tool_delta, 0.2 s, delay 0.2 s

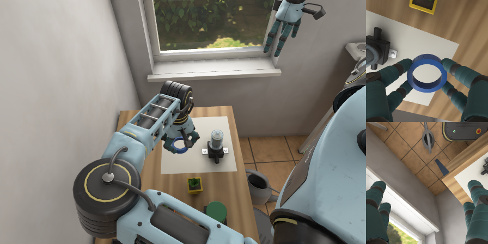R 306 441 671, 0 100 0, -63 0 -78, 112, tips 19 -66 131, 19 66 131, -19 66 131, -19 -66 131. L -36 629 399, -1 100 0, -94 -1 -34, 38, tips 20 27 130, 19 -27 130, -19 -28 131, -19 28 131. Base. Camera 1555, -3 79 61, 100 4 0

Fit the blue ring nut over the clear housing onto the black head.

R500500500500500500500 L504401457500501476485t499477492i500536484m500538482r500463483 B500500500
